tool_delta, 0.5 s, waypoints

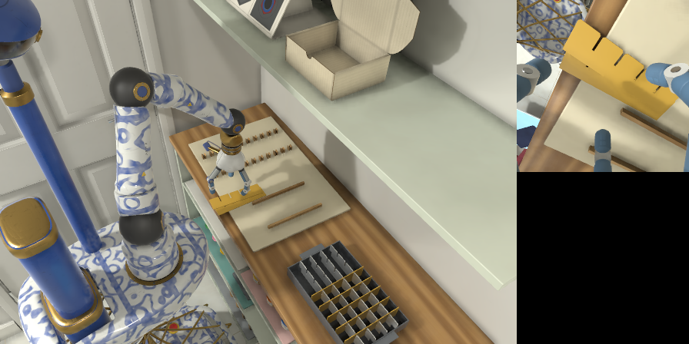R -107 1031 946, -9 100 -4, 88 10 47, 92, tips 0 -59 147, 44 26 147, -45 26 147. Base. Camera 1126, -1 72 70, 100 1 0

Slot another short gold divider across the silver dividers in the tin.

R502502510500500505470t500518497i487493492m513492492 B500500500
